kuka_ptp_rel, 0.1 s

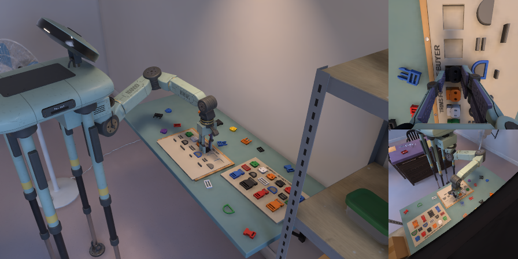R joints -16 105 90 106 76 86 11, 606 -300 29, 1 0 -100, -98 19 -1, 34. Torso joints 558. Base. Camera -369 -1257 1042, 57 61 -55, 73 -68 0

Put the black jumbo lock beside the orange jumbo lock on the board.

GRIP(43.7)
